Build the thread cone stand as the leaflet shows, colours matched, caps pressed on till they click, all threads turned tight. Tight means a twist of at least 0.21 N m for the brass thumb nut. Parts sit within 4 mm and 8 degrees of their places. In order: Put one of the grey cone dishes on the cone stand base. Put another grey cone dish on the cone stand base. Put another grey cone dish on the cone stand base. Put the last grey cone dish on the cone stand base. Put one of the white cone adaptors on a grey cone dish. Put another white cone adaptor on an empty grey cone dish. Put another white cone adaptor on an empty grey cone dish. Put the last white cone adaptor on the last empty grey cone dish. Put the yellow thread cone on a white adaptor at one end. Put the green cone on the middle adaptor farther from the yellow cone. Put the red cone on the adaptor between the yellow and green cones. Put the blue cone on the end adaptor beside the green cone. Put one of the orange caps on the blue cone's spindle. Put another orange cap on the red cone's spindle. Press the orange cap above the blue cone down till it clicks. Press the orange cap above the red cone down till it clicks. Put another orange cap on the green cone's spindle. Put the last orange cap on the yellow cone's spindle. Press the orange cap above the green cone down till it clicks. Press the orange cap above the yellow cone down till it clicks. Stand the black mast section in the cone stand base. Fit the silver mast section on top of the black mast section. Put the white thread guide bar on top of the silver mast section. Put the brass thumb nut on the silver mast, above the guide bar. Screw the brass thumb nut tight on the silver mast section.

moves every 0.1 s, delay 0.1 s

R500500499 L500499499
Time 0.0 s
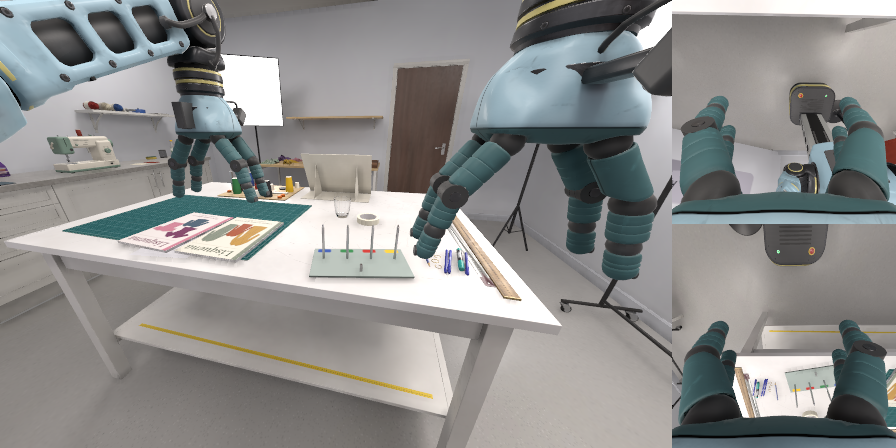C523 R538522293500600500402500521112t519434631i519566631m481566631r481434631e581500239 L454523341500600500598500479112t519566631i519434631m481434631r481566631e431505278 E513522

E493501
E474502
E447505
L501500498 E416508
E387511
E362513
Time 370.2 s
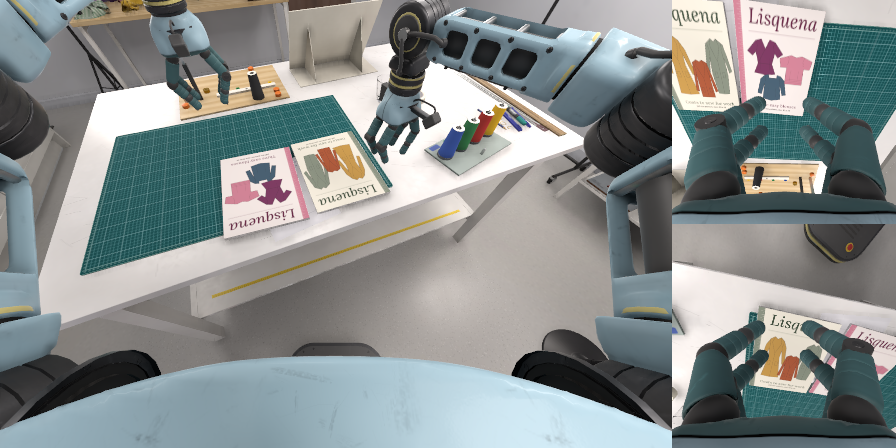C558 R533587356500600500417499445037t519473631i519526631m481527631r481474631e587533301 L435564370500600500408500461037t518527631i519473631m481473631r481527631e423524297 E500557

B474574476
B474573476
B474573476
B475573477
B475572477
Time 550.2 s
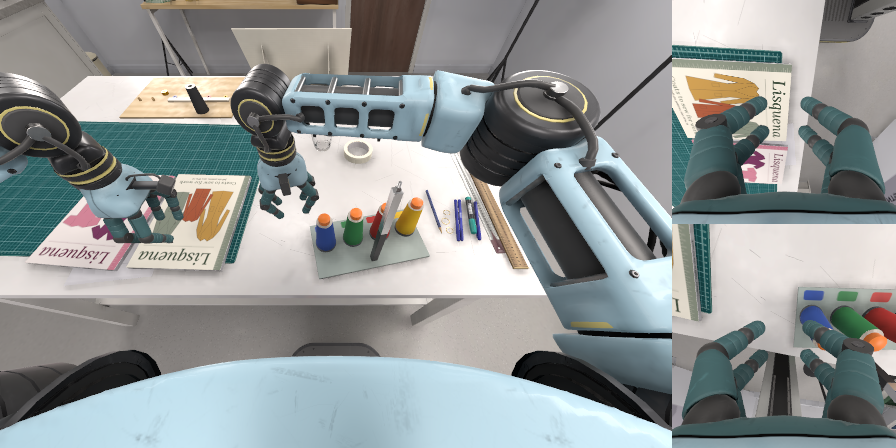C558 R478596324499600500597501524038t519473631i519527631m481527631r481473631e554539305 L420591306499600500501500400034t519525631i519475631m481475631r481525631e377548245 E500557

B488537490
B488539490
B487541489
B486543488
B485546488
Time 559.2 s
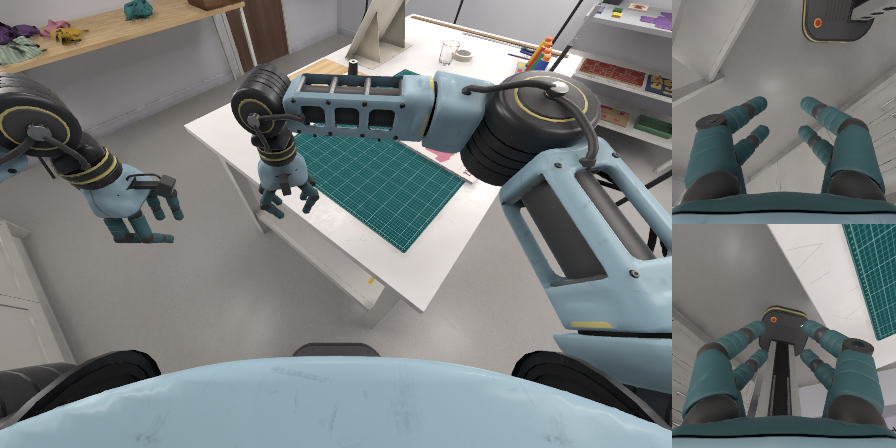C558 R479596324499600500597501524038t519473631i519527631m481527631r481473631e556539304 L420591306499600500501500400034t519525631i519475631m481475631r481525631e378548244 E500557

B514561477
B514562477
B514562477
B515563477
B515564476
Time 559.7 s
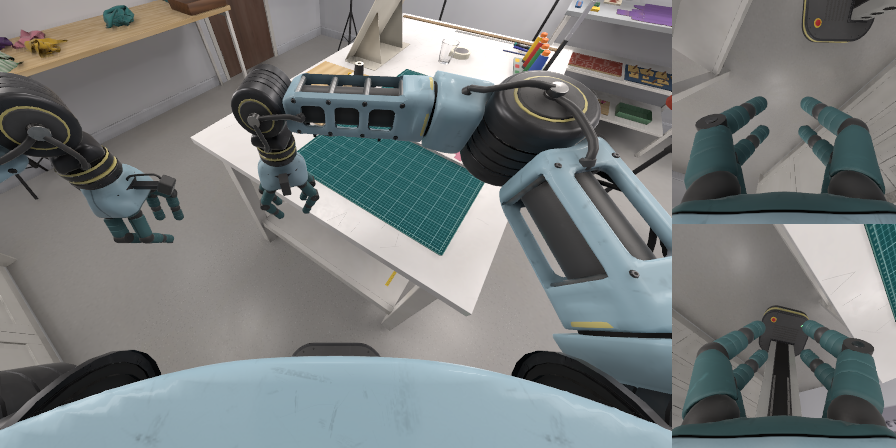C558 R479596324499600500597501524038t519473631i519527631m481527631r481473631e556539304 L420591306500600500501500400034t519525631i519475631m481475631r481525631e379548244 E500557

B515565476
B515566475
B515567475
B515567475
B515567476
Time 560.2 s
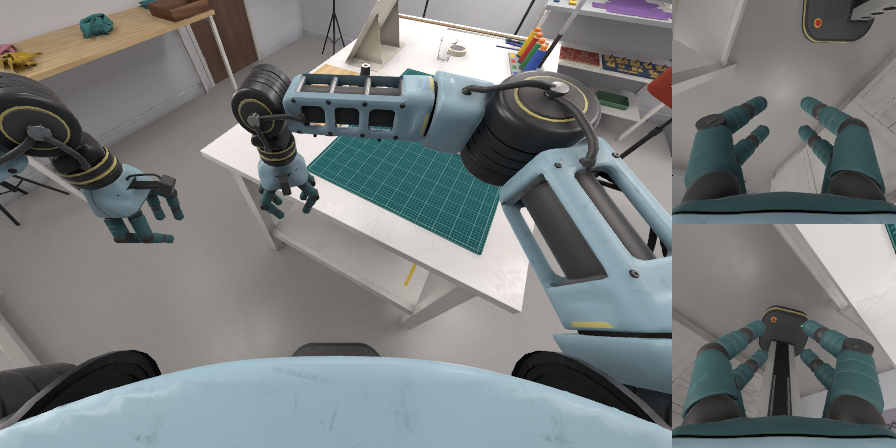C558 R479596324499600500597501524038t519473631i519527631m481527631r481473631e556539304 L420591306499600500501500400034t519525631i519475631m481475631r481525631e379548244 E500557

B515567475
B516567475
B516567475
B515567475
B515567475
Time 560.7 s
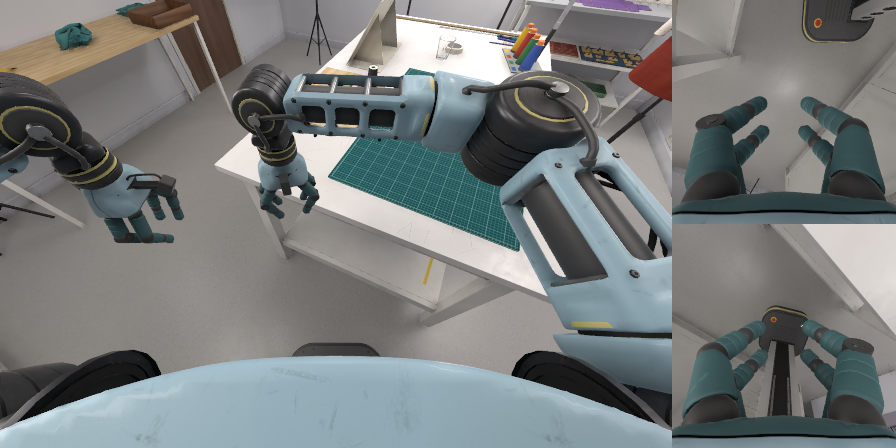C558 R479596324499600500597501524038t519473631i519527631m481527631r481473631e554539304 L420591306499600500501500400034t519525631i519475631m481475631r481525631e376548246 E500557

B515566476
B515566476
B515565476
B515565476
B515564476
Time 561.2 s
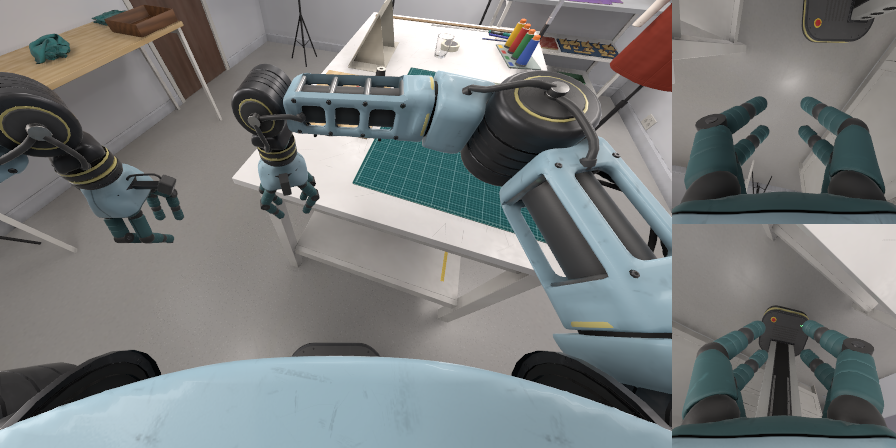C558 R479596324499600500597501524038t519473631i519527631m481527631r481473631e554539304 L420591306499600500501500400034t519525631i519475631m481475631r481525631e376548246 E500557

B515563476
B514562477
B514561477
B514560478
B513559478
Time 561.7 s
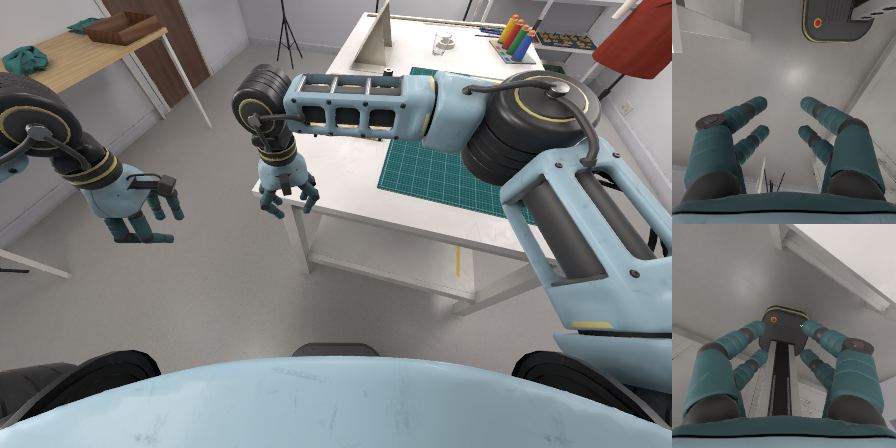C558 R479596324499600500597501524038t519473631i519527631m481527631r481473631e556539304 L420591306499600500501500400034t519525631i519475631m481475631r481525631e379548244 E500557

B513558479
B513556479
B512554480
B511552480
B511551481
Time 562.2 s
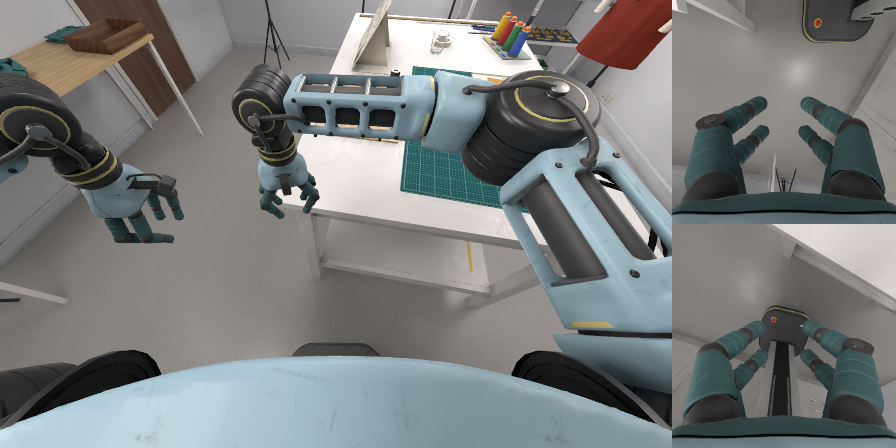C558 R479596324499600500597501524038t519473631i519527631m481527631r481473631e556539304 L420591306500600500501500400034t519525631i519475631m481475631r481525631e379548244 E500557

B511550482
B511548483
B510545483
B510543484
B509541485
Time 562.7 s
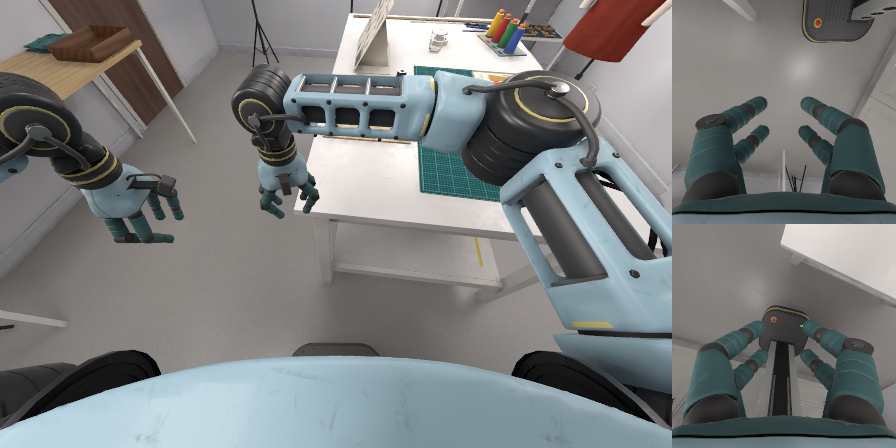C558 R479596324499600500597500524038t519473631i519527631m481527631r481473631e554539304 L420591306500600500501500400034t519525631i519475631m481475631r481525631e376548246 E500557

B509539485
B508537486
B507535487
B507532488
B507530489
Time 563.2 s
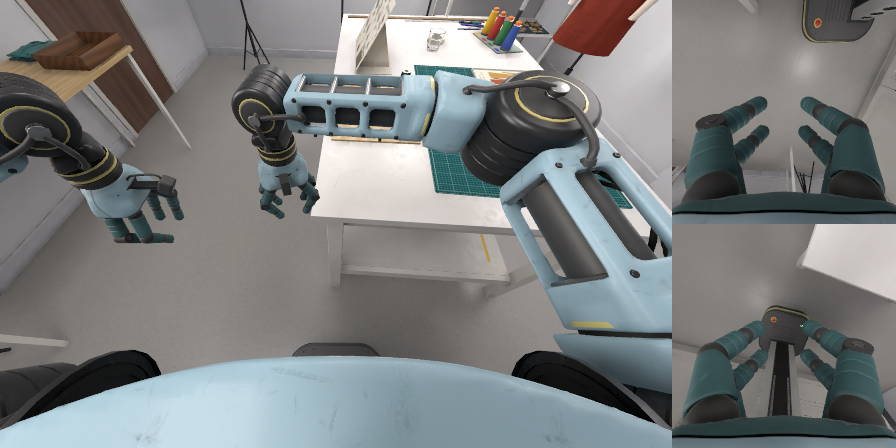C558 R479596324499600500597501524038t519473631i519527631m481527631r481473631e555539304 L420591306500600500501500400034t519525631i519475631m481475631r481525631e378548245 E500557

B506527490
B505525491
B505522492
B504520493
B503517493
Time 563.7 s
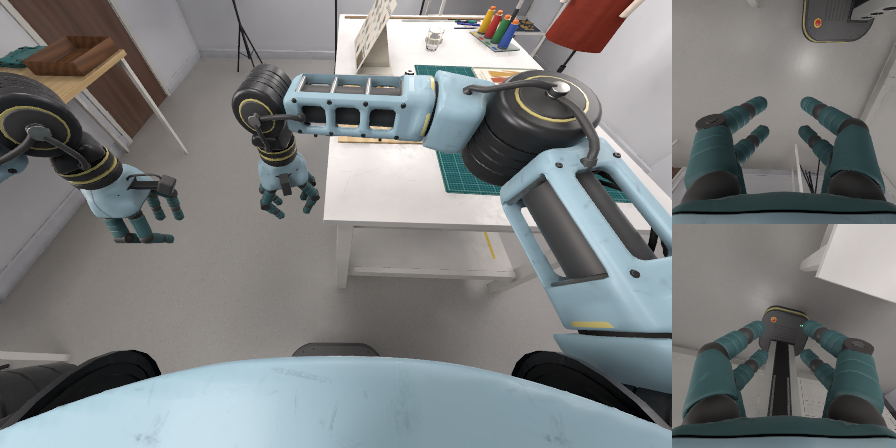C558 R479596324499600500597501524038t519473631i519527631m481527631r481473631e555539304 L420591306500600500501500400034t519525631i519475631m481475631r481525631e377548245 E500557

B503515494
B503512496
B502509497
B501507498
B501504498
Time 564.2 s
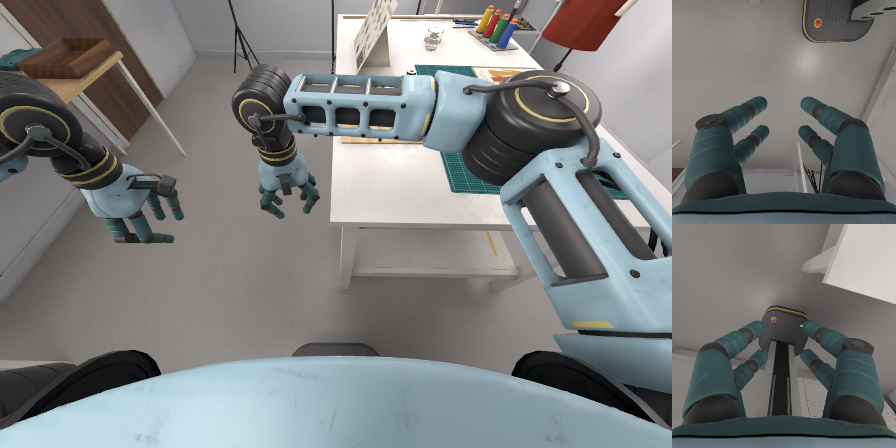C558 R479596324499600500597501524038t519473631i519527631m481527631r481473631e554539304 L420591306500600500501500400034t519525631i519475631m481475631r481525631e376548245 E500557

hold
B502502497
B503506494
B506511490
B508515486
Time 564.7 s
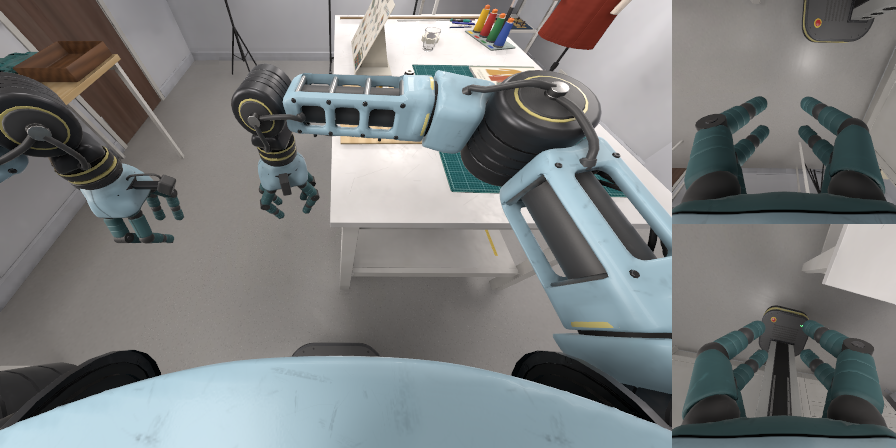C558 R478596324499600501597501524038t519473631i519527631m481527631r481473631e553539304 L420591306499600500501500400034t519525631i519475631m481475631r481525631e375548245 E500557

B510519481
B512522477
B515526473
B517529470
B519533466
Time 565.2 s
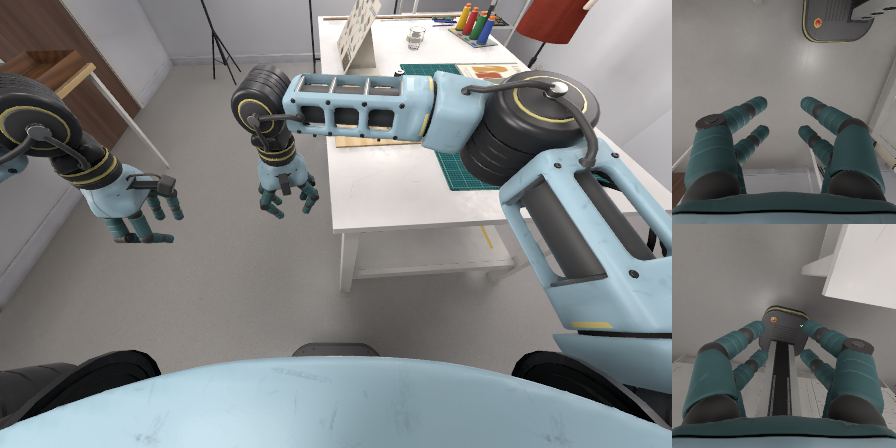C558 R478596324499600501597501524038t519473631i519527631m481527631r481473631e554540304 L420591307499600500501500400034t519525631i519475631m481475631r481525631e376548244 E500557

B521536463
B523539460
B525542456
B527545453
B529548450
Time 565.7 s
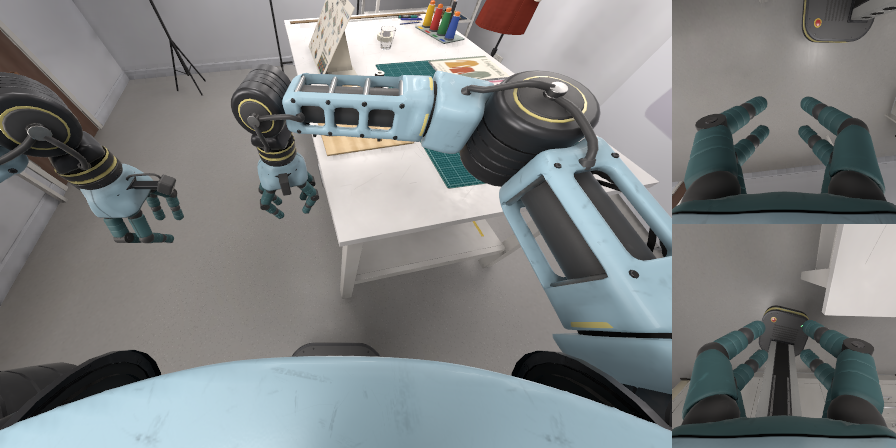C558 R479596324499600501597501524038t519473631i519527631m481527631r481473631e554539304 L420591307499600500501500400034t519525631i519475631m481475631r481525631e377548243 E500557

B530550448
B532553445
B533555443
B534556441
B535558439
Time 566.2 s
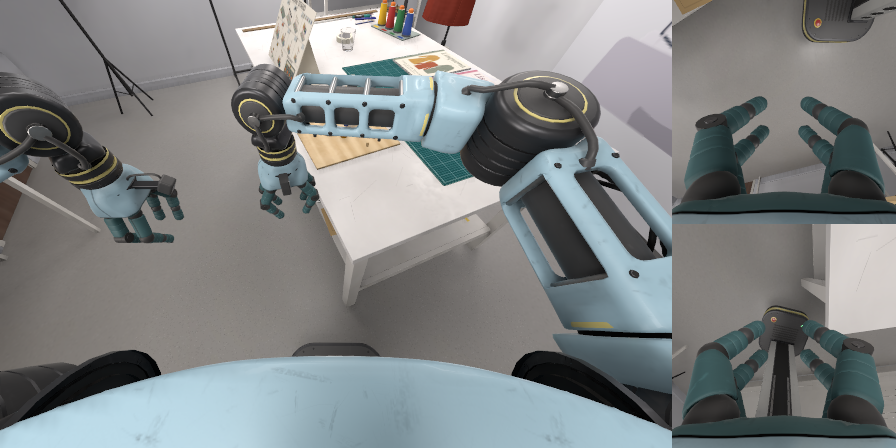C558 R479596324499600500597501524038t519473631i519527631m481527631r481473631e555539304 L420591307499600500501500400034t519525631i519475631m481475631r481525631e378548242 E500557

B537560437
B538561436
B539562435
B539563434
B539563434
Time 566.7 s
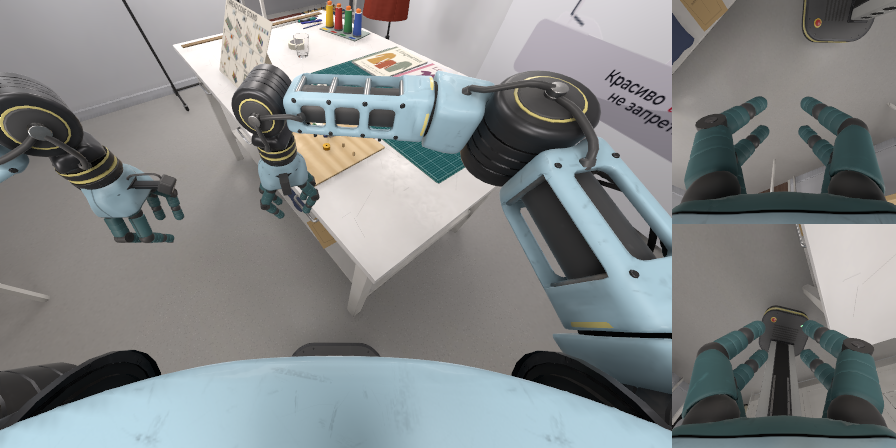C558 R479596324499600500597501524038t519473631i519527631m481527631r481473631e555539304 L420591307499600500501500400034t519525631i519475631m481475631r481525631e379548241 E500557

B539563434
B539564433
B540564433
B539563433
B539562434
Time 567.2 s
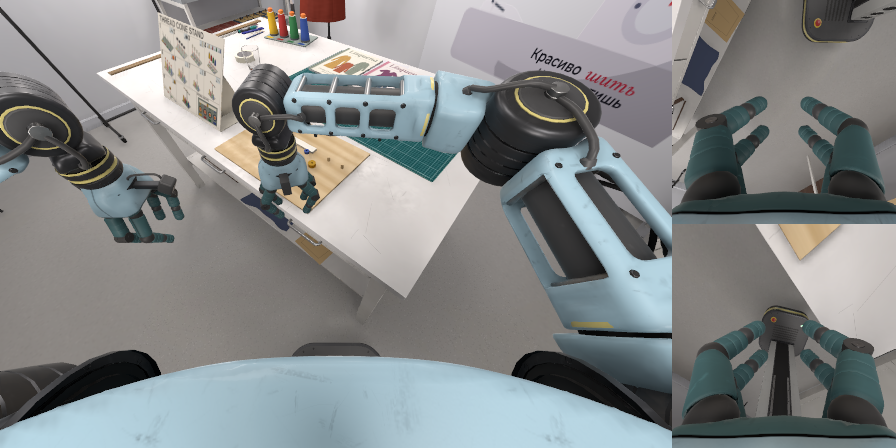C558 R479596324499600501597501524038t519473631i519527631m481527631r481473631e555539304 L420591307499600500501500400034t519525631i519475631m481475631r481525631e379548241 E500557

B538562435
B538561437
B536559438
B535558439
B534556441
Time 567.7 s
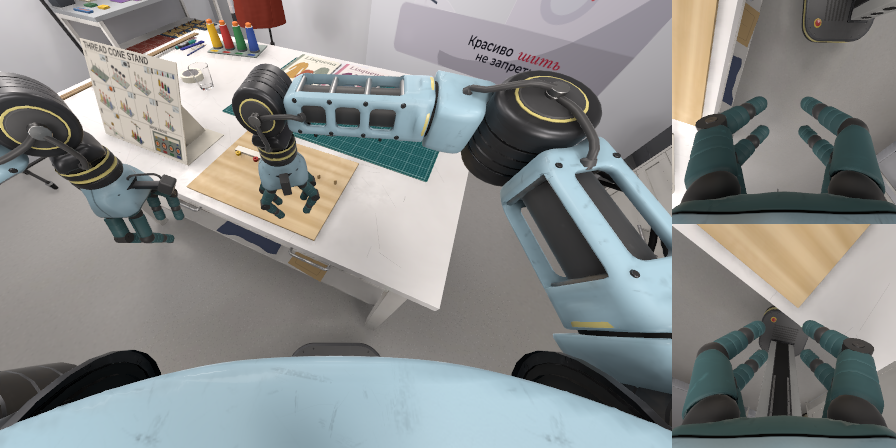C558 R479596324499600500597501524038t519473631i519527631m481527631r481473631e555539304 L420591306500600500501500400034t519525631i519475631m481475631r481525631e379548241 E500557

B533555443
B532552446
B530550448
B529547451
B527545453
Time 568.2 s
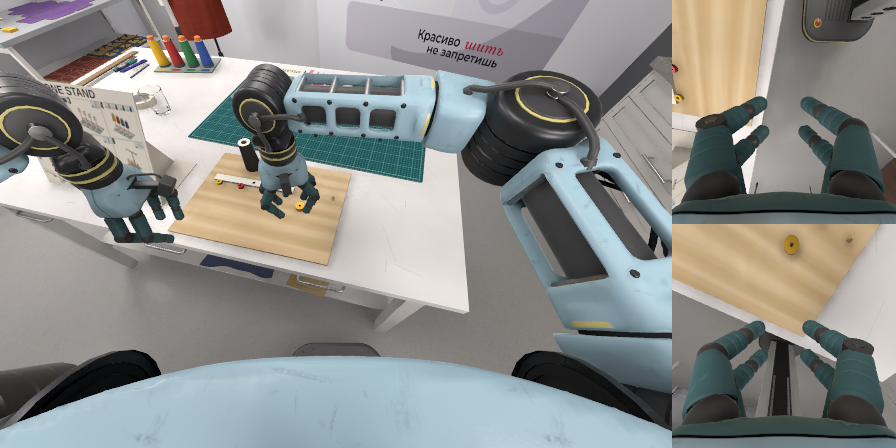C558 R479596324499600500597501524038t519473631i519527631m481527631r481473631e555539304 L420591306500600500501500400034t519525631i519475631m481475631r481525631e378548242 E500557

B525542457
B522539460
B520535463
B518532466
B517529471
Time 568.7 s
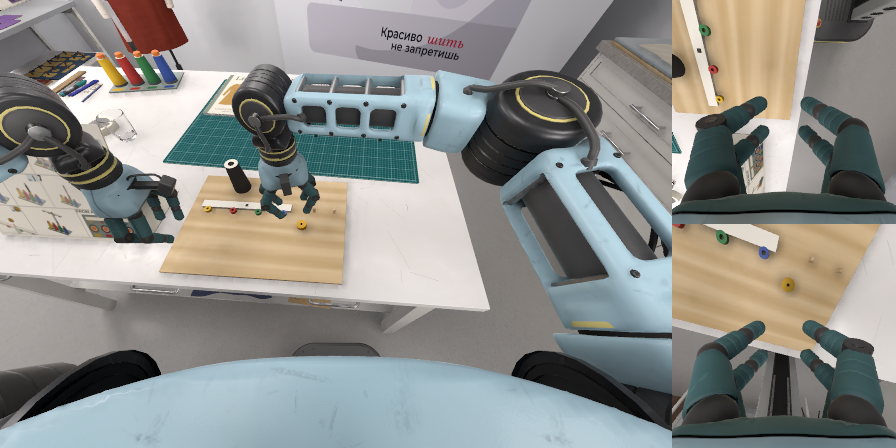C558 R479596323499600500597500524038t519473631i519527631m481527631r481473631e555539304 L420591306500600500501500400034t519525631i519475631m481475631r481525631e378548243 E500557

B515525475
B512521478
B510518481
B508514486
B505510490
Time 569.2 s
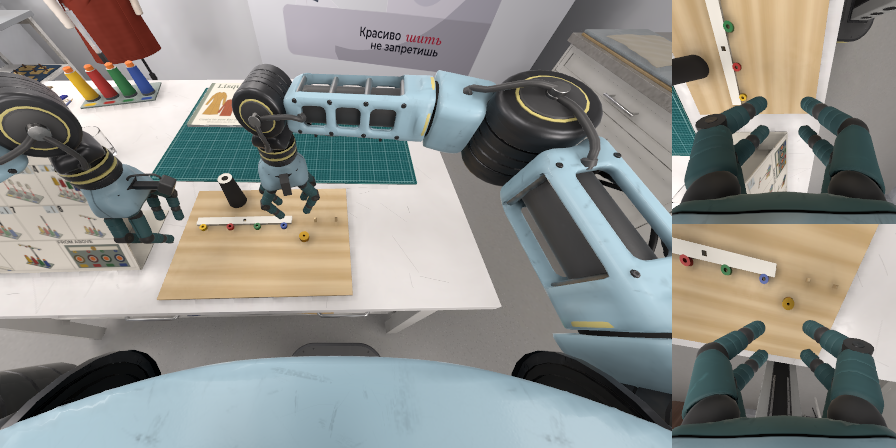C558 R479596323499600500597501524038t519473631i519527631m481527631r481473631e554539304 L420591306499600500501500400034t519525631i519475631m481475631r481525631e377548244 E500557

B503506494
hold
hold
hold
R503514497
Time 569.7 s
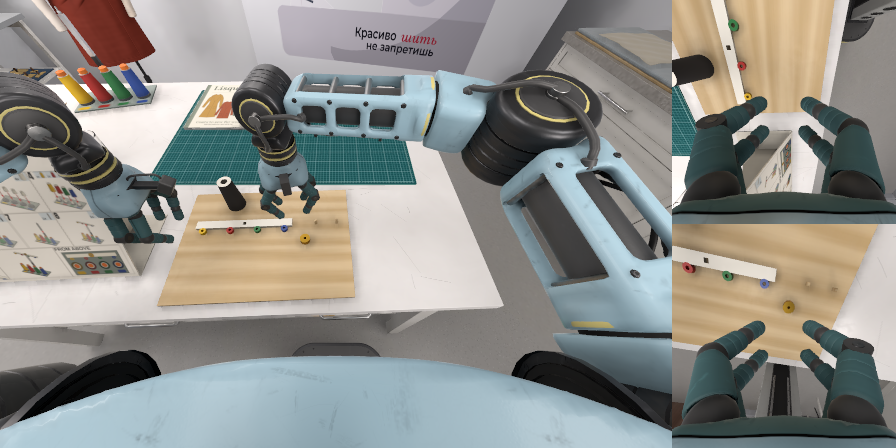C558 R479596324499600500597501524038t519473631i519527631m481527631r481473631e554539304 L420591306499600500501500400034t519525631i519475631m481475631r481525631e376548246 E500557

R505531494500499500500
R508553491500498500500
R510564490500497500500
R510562489
R508550491500498500500
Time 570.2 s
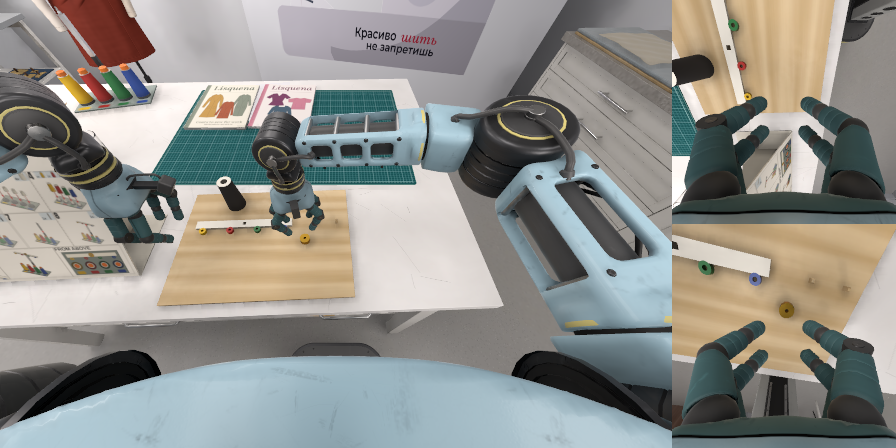C558 R481614321500600500596500526038t519473631i519527631m481527631r481473631e555546305 L420591306500600500501500400034t519525631i519475631m481475631r481525631e376548246 E500557

R505530494
R503514496
hold
hold
hold
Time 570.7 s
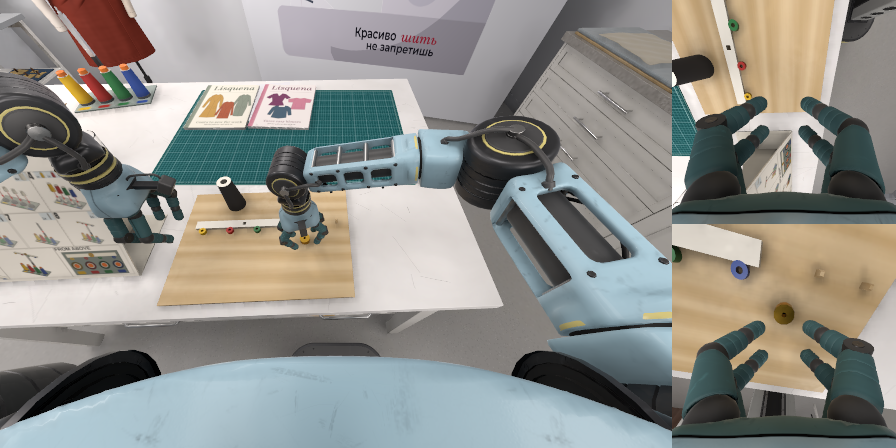C558 R482624319500600500596500528038t519473631i519527631m481527631r481473631e556552305 L420591306499600500501500400034t519525631i519475631m481475631r481525631e376548246 E500557

R501506500
R501514501
R501521500
R501522500500500500500
R501519499
R501514499
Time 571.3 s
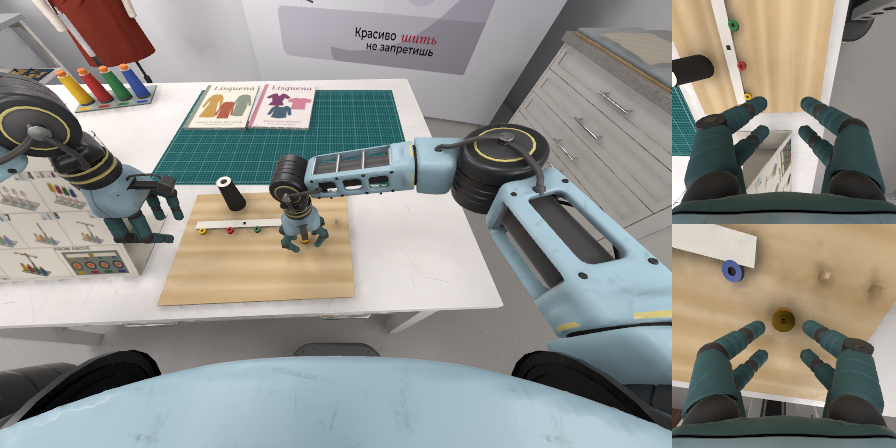C558 R483630320500600500596500528038t519473631i519527631m481527631r481473631e555555305 L420591306499600500501500400034t519525631i519475631m481475631r481525631e376548246 E500557

R501508499500500500500
hold
hold
Rt500506500i500494500m500494500r500506500
Rt500512500i500488500m500488500r500512500
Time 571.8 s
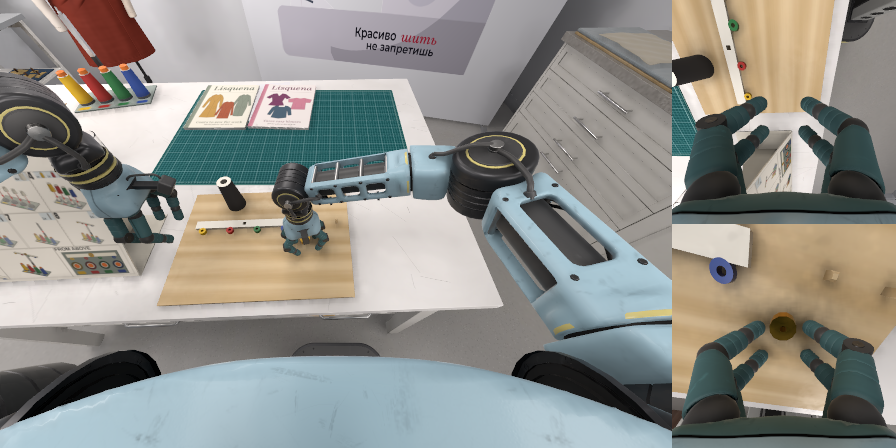C558 R483634320500600500596500528038t519473631i519527631m481527631r481473631e555557305 L420591306499600500501500400034t519525631i519475631m481475631r481525631e376548246 E500557

Rt500512500i500488500m500488500r500512500
Rt500503499i500496499m500496499r500504499
Rt500503497i500492496m500495497r500505497
R501500499t500507496i500486494m500490495r500509495
Rt500509496i500485494m500489495r500511495
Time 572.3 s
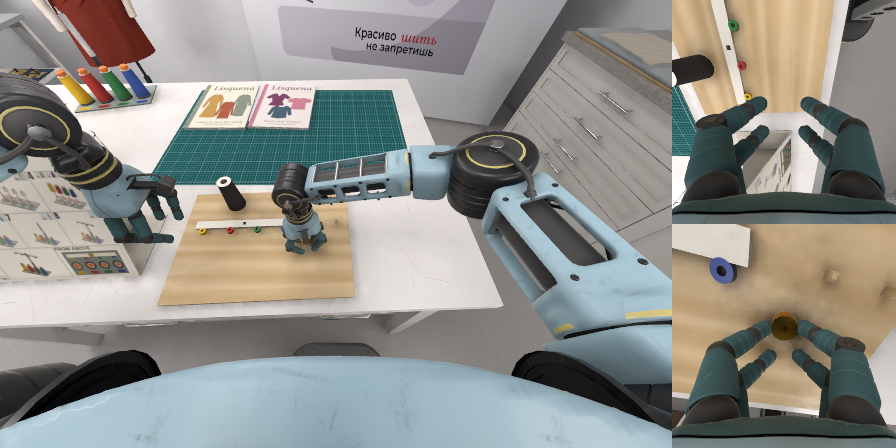C558 R483634320500600500596500528023t519481631i519520631m481516630r481484630e555557305 L420591306499600500501500400034t519525631i519475631m481475631r481525631e376548246 E500557

Rt500511497i500485495m500490497r500510497
hold
Rm500497500r500503500
Ri500484494m500498499
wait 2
R501490499 L506507507
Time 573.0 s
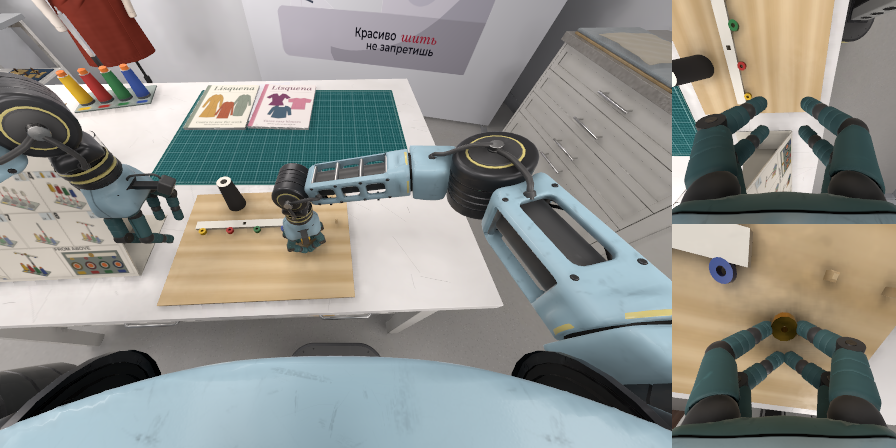C558 R483634320500600500596500528021t519482630i519519631m481507627r481493627e555557305 L420591306499600500501500400034t519525631i519475631m481475631r481525631e376548246 E500557

R503481498500498500500 L512517517500499500500
R516472496500490500500 L519529530
R531467493500480500500 L524538540500498500500
R549466490500468500500 L528544545
R561467487500460500500 L530547547501498500500
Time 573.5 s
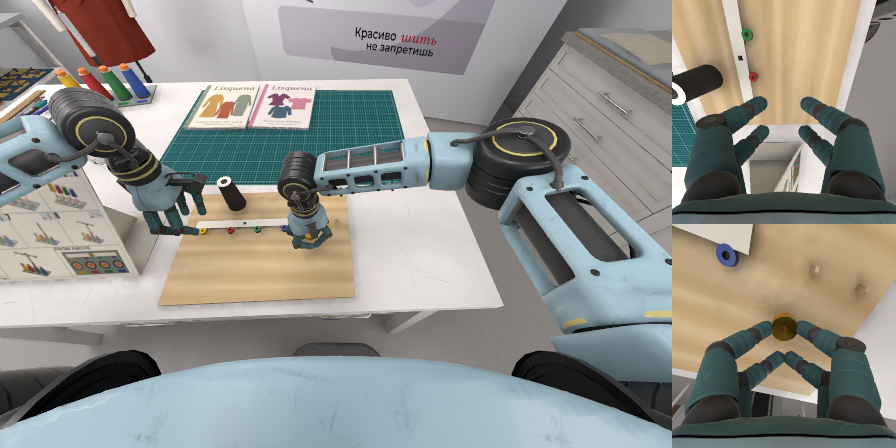C558 R489625318500600500591500541021t519482630i519519631m481507627r481493627e560553305 L426601317500600499502499400034t519525631i519475631m481475631r481525631e378548256 E500557

R568469485500456500500 L530547547
R570469484499454499500 L527546543502498500500
R570470483499453499500 L520542532
R569470484499453499500 L512536519e515509521
R570470484500453499500 L506523508
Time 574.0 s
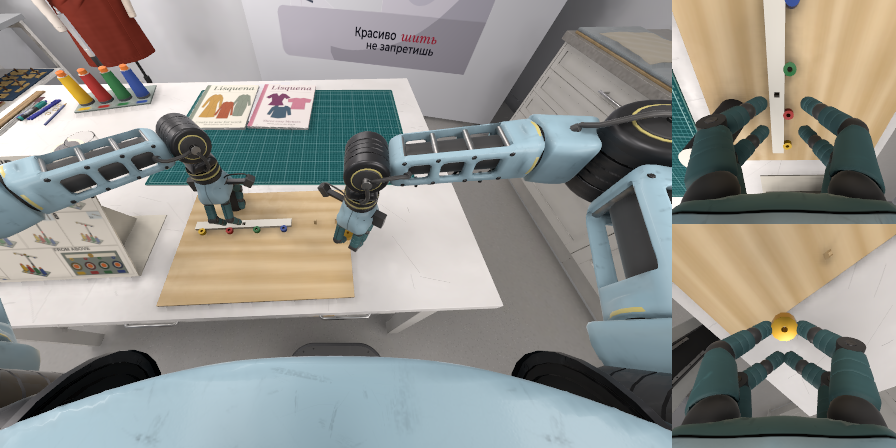C558 R519611312499600501543500591021t519482630i519519631m481507627r481493627e593543297 L436622335499600499505499400034t519525631i519475631m481475631r481525631e388554277 E500557

R570470483500453499500
R570470483500453499500
R570470484499454498500
R569471485499454498500 L500500499
R566472485499456498500
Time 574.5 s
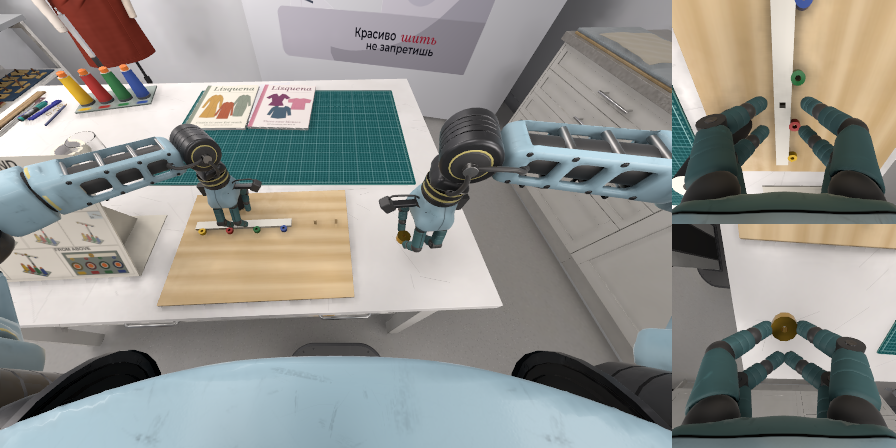C558 R545599307499600501483499599021t519482630i519519631m481507627r481493627e614542280 L437625336500600500505500400034t519525631i519475631m481475631r481525631e389555278 E500557

R555476487499462499500
R542481489499471499500
R525489493499482499500
hold
R504498499
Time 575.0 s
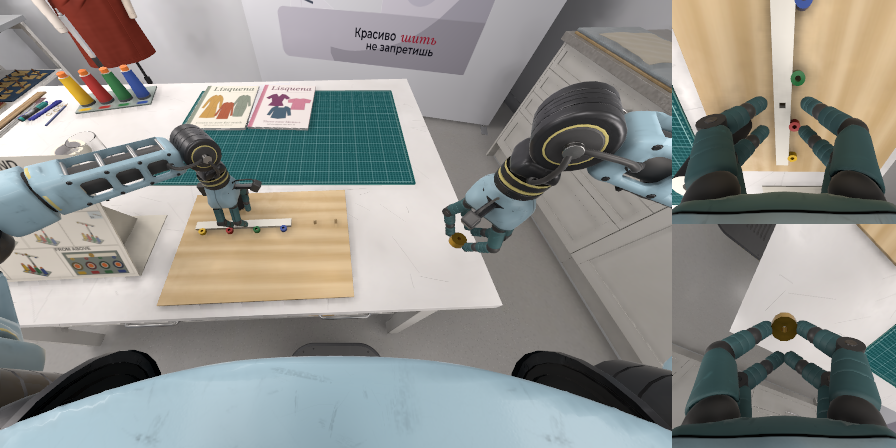C558 R564591303499600500442499581021t519482630i519519631m481507627r481493627e626544259 L437625336500600500505500400034t519525631i519475631m481475631r481525631e388555279 E500557

R501499499
hold
hold
hold
hold
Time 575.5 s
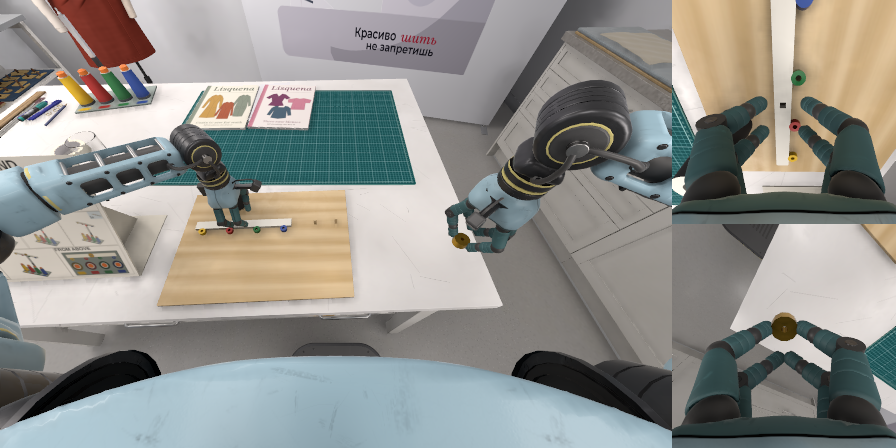C558 R564591302500600500441500581021t519482630i519519631m481507627r481493627e626545258 L437625336499600500505500400034t519525631i519475631m481475631r481525631e389555279 E500557

R499500500 L499499499
hold
L499499499
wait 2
L499507499500500499500
L499515498
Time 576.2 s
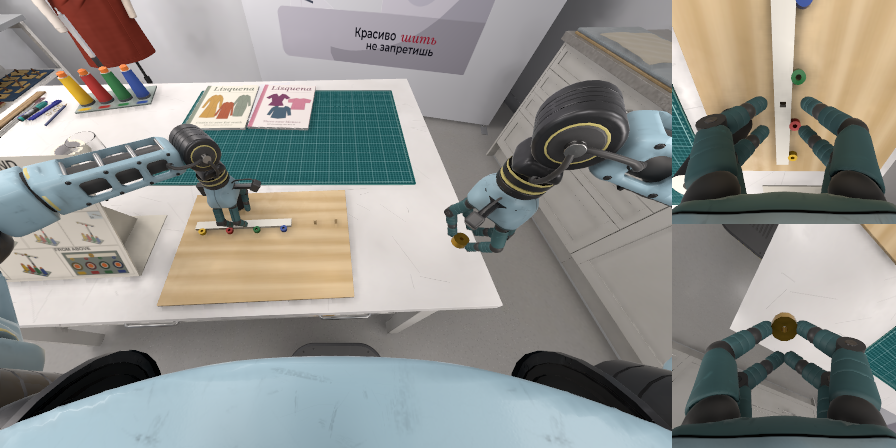C558 R564591303500600500441500581021t519482630i519519631m481507627r481493627e626545258 L437625336500600500505500400034t519525631i519475631m481475631r481525631e388555278 E500557

L499522498
L500523499
L500520499
L501514499
L500508499
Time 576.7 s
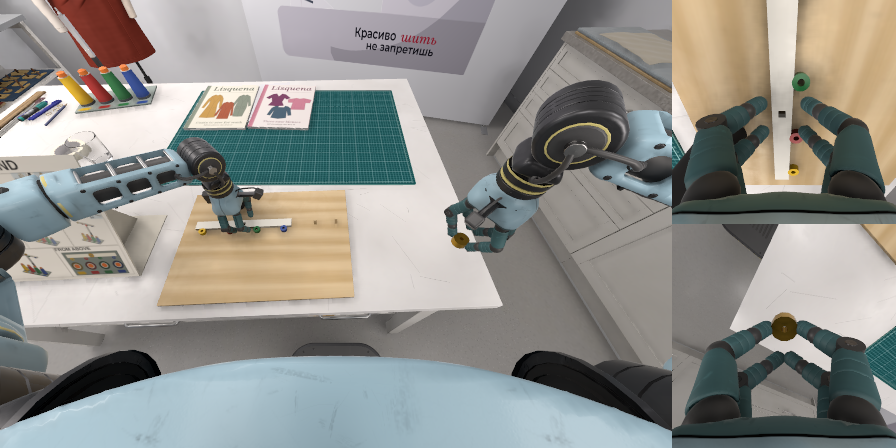C558 R564591303500600500441500581021t519482630i519519631m481507627r481493627e626545258 L436633336500600500505500400034t519525631i519475631m481475631r481525631e389557279 E500557

hold
hold
R499499499 Lt500495500i500506500m500506500r500495500
Li500510500m500510500
Lt500495500i500505500m500505500
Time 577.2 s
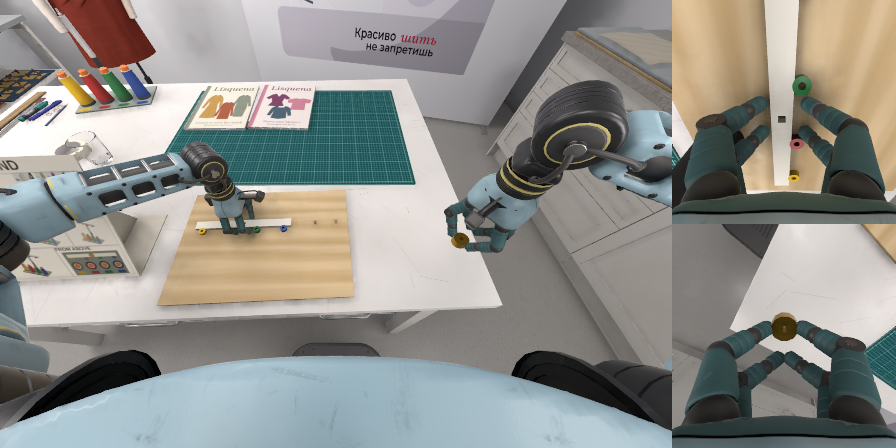C558 R564591303500600500441500581021t519482630i519519631m481507627r481493627e626545259 L436635336500600500505500400032t519524631i519476631m481475631r481525631e389558279 E500557

Lt500495500i500505500m500505500r500495500
Lt500495500i500504500m500504500r500495500
Lt500499500i500501500r500495500
L500502499t500498499i500503499m500502499r500498499
Lt500494498i500508497m500507497r500494498
Lt500492497i500511496m500510496r500490496
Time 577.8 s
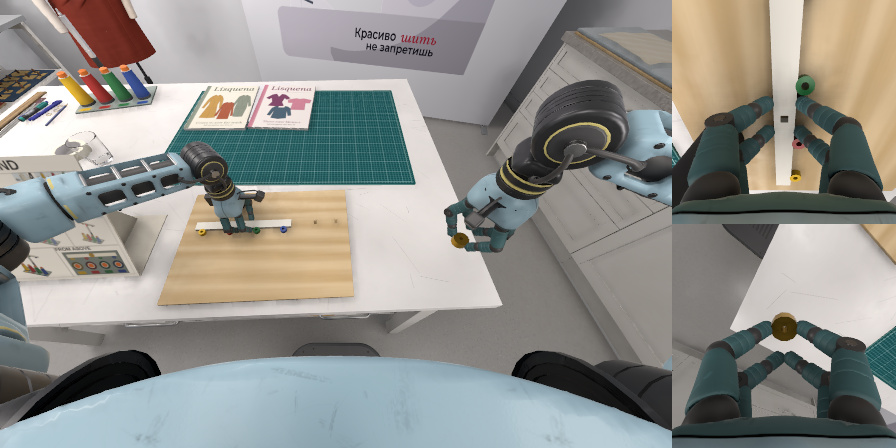C558 R564591303500600500441500581021t519482630i519519631m481507627r481493627e626545259 L436634336500600500505500400021t519519631i519482631m481482631r481519631e389558279 E500557

hold
Lr500491497
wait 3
L499500499
L499492499
L501481498500498500500
L510467496500486500500
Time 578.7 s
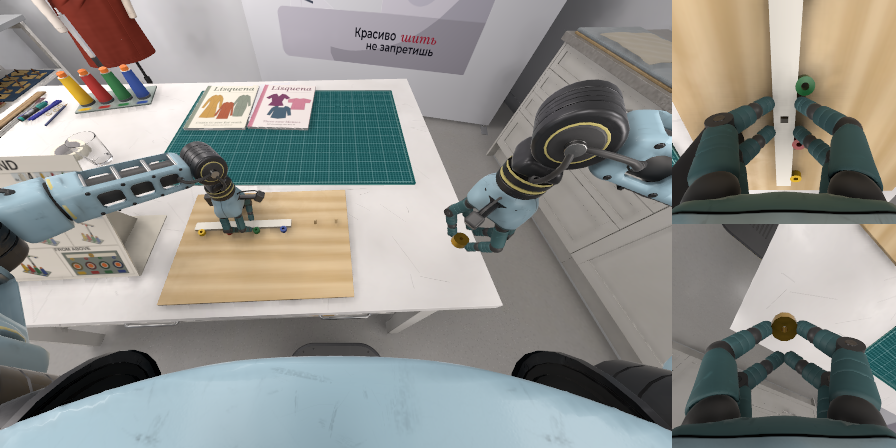C558 R564591303500600500441500581021t519482630i519519631m481507627r481493627e626544258 L436634336500600500505500400019t519518631i519483631m481483630r481518630e389558279 E500557

L521458491500472500500
L532453487500457500500
L539453485500447500500
Rt500509498i500483494 L543453484500441500500e512484516
L544453483500439499500
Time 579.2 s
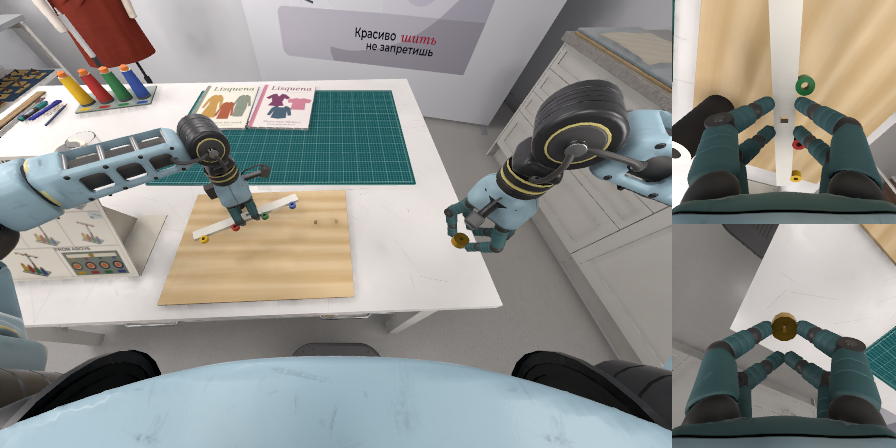C558 R564591302500600500441500581021t519482630i519519631m481507627r481493627e626544258 L447616332500600501553500415019t519518631i519483631m481483630r481518630e390554280 E500557

L544453482500438499500
L544452482499438499500
L544452482499438499500
L544453483499438499500e529477522
L544453483499438500500e530472520
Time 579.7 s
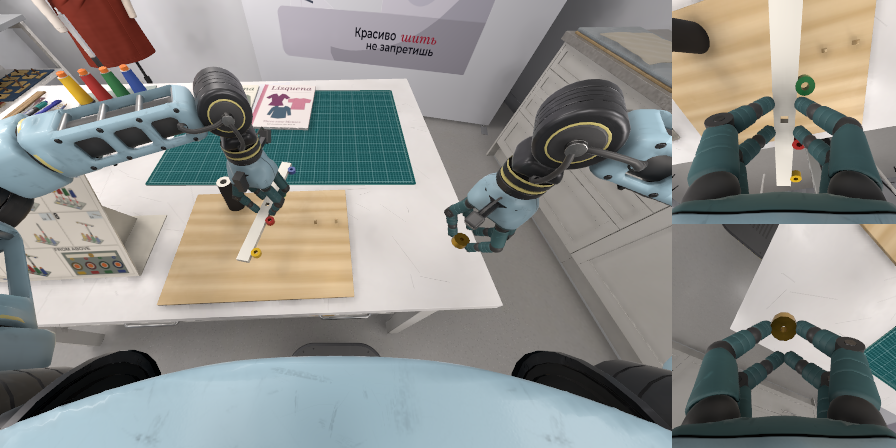C558 R564591302500600500441500581021t519481631i519518631m481507627r481493627e626544258 L466596325500600501599500489019t519518631i519483631m481483630r481518630e397546288 E500557

L544453483499438500500
L544453482500438500500
L544453482500438499500
L544453482500438499500
L544453482500438499500
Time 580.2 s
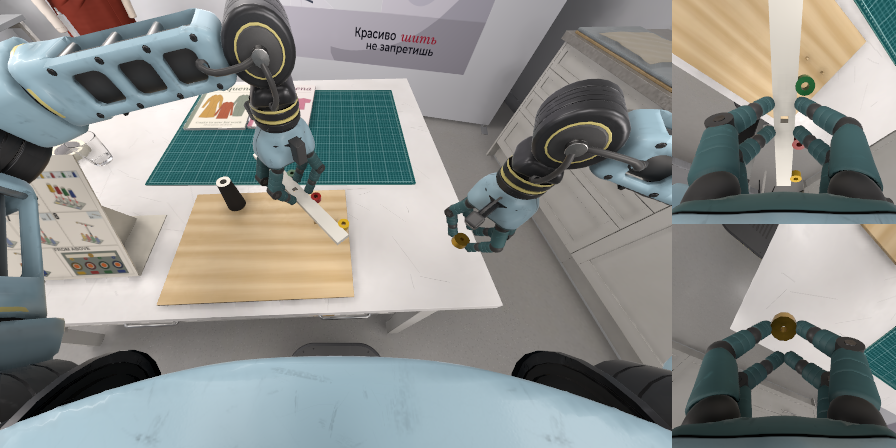C558 R564591302500600500441500581021t519481631i519518631m481507627r481493627e626544258 L485576318499600501570500571019t519518631i519483631m481483630r481518630e411534295 E500557

L543453483500438499500
L541455483500441499500
L535462485500450499500
L527471488500461499500
L515482493500476499500
